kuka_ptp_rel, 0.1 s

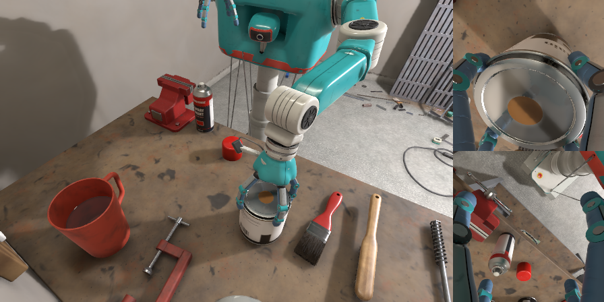R joints 103 46 -56 124 120 -98 15, 266 -93 1209, 0 0 -100, 0 100 0, 126, tips 0 -73 123, 72 0 123, 0 72 123, -72 0 123. L joints 83 35 -80 34 -88 71 -117, 682 314 1005, 24 2 -97, -65 -74 -18, 100, tips 0 59 124, 57 0 124, 0 -55 124, -56 0 123. Torso joints 513. Camera 974 401 1448, -60 -39 -70, -54 84 0

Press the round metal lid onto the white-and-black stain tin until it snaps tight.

R: PTP_REL {A1 0.06, A2 0.07, A3 0.08, A4 0.23, A5 0.10, A6 0.06, A7 0.20}
L: PTP_REL {A1 0.23, A2 0.92, A3 -0.08, A4 1.72, A5 -0.12, A6 0.23, A7 0.92}
L: GRIP(100.8)
L: SET_thumb({thumb_x 0.0, thumb_y 4.1, thumb_z -0.5})
L: SET_index({index_x 5.8, index_y -0.5, index_z -0.5})
L: SET_middle({middle_x 0.5, middle_y -5.3, middle_z -0.5})
L: SET_ring({ring_x -6.2, ring_y -0.5, ring_z -0.5})
